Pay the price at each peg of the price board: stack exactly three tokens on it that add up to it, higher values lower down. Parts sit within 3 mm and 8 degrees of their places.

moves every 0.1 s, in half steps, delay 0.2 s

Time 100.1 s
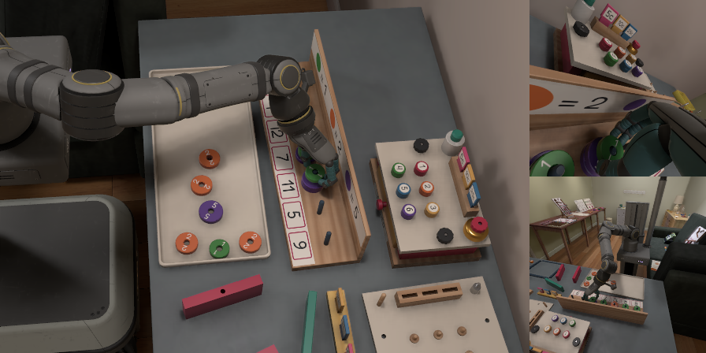C559 R540794426500600500571500430031t512518605i518561605m503562605e451725410

Rt500498500i500502500m500502500
Rt500498500i500502500m500503500
Rt500495500i500505500m500505500
R500500500m500503500
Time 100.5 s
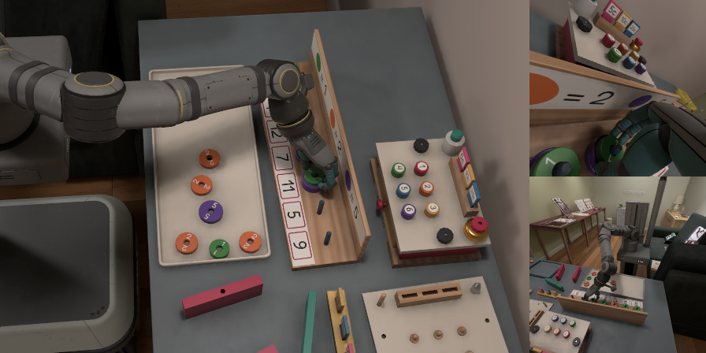C559 R540794426500600500571500430035t512516605i518563605m503564605e451725410

hold
hold
R499474499t501497500i500502500m500502500
R494448500
R479430503
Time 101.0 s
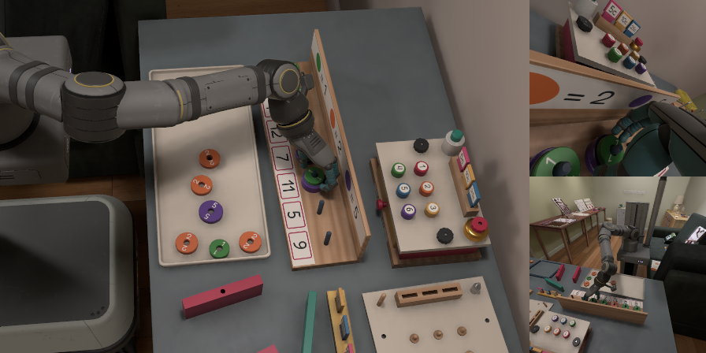C559 R540794426500600500571500430043t512512605i518567605m503567605e451725410

R458430511
R433444518
R413460523500498500500
R391484527
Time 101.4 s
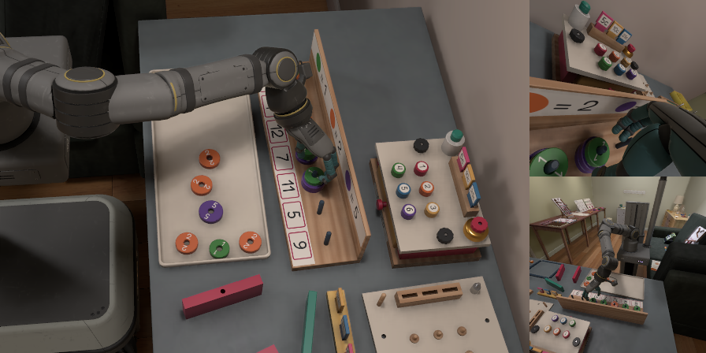C559 R535783427500600500571500430046t513510605i518569605m503569605e446718408

R378506530500496500500
R370530533501496501500
R370548533500494503500
R374560532500494503500
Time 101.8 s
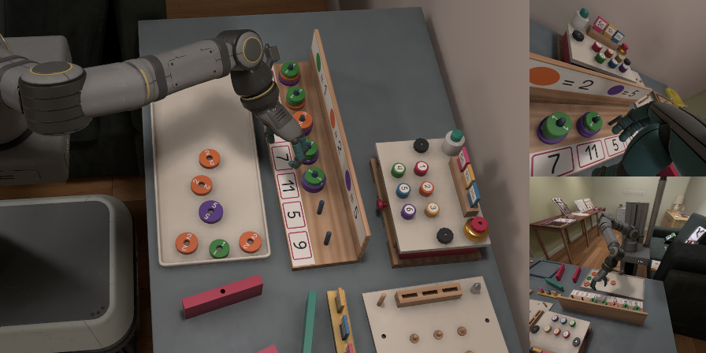C559 R519782431501600500572499431046t513510605i518569605m503569605e437710402

R386564529500494503500
R403562524501494501500
R423554519501494501500
R451536512
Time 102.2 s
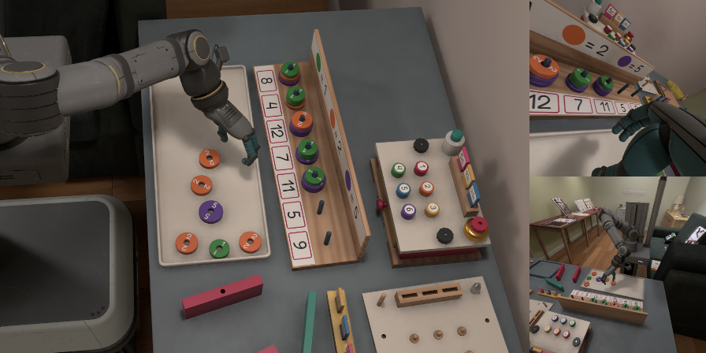C559 R499791436500600499575499433046t513510605i518569605m503569605e431708400

R474520507
hold
hold
hold
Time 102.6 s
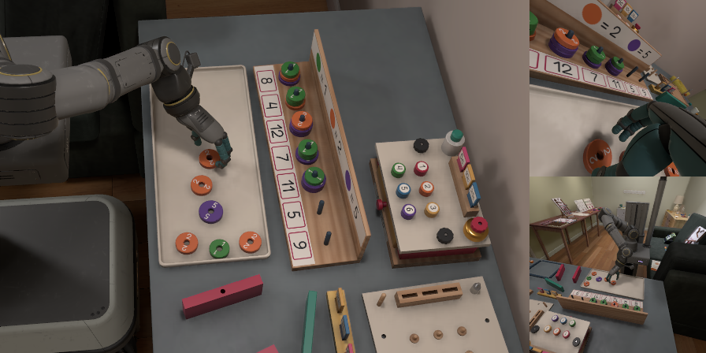C559 R491797438500600500576500435046t513510605i518569605m503569605e431708399

R503514497
R504528496t500503500i500497500m501497500
R503534497t500509500i500492500m501492500
R501528499t500503500i500496500m500497500
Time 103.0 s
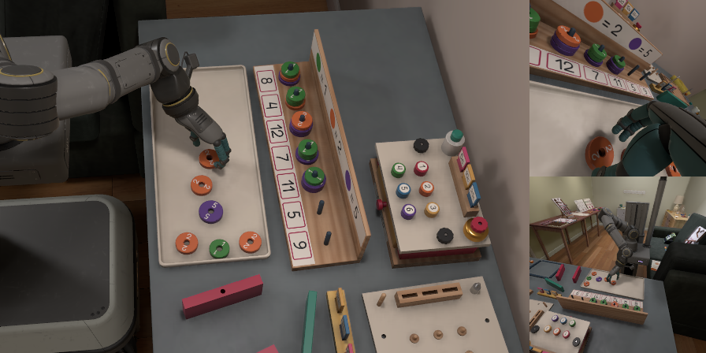C559 R491800438500600500576500435043t513511605i518567605m503567605e432709399

R500516500t500506499i500497499m500499499
Rt500510498i500495499m500498499
R501502499t501512498i500493499m500497500
R501496499t501510498
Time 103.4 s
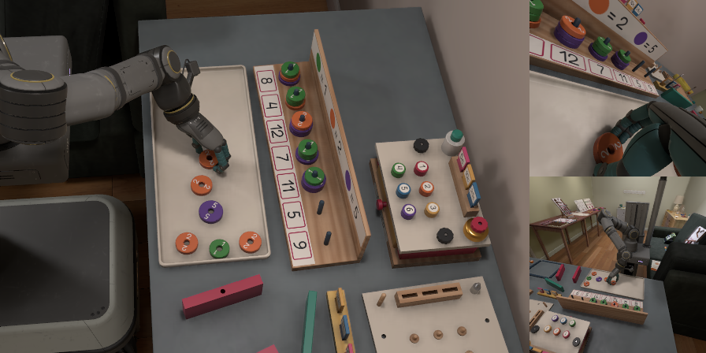C559 R491802438500600500576500435035t513516604i518564605m504564604e434711399

R501474499i499493499m500496500
R506450495500502500500i499492499
R525432485
R546430474
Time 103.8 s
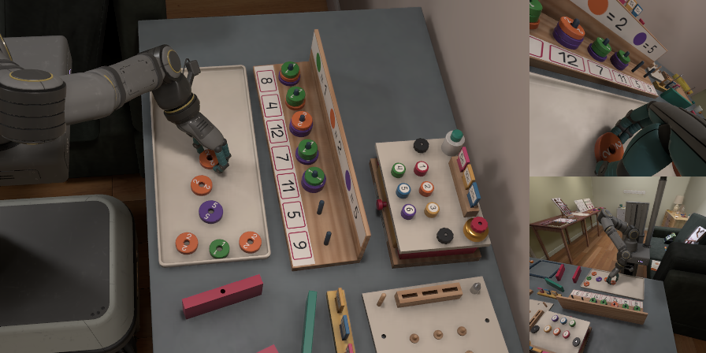C559 R492799438500600500576500435034t513517604i518563605m503563605e432709399

R575438461
R596450447
R614464438
R625476432
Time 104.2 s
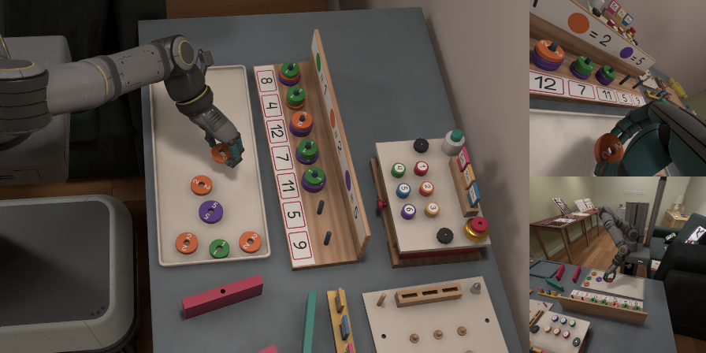C559 R501789433500600500575500434034t513516604i518563605m503563605e429706400

R629486428
R629494428
R625502429
R616506434
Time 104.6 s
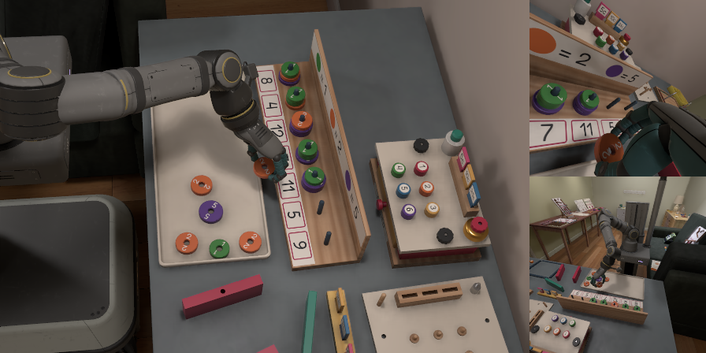C559 R522786421499600500575501434034t513516604i518563605m503563605e436712400

R599510442499498499500
R580508454
R551508470
R527504486
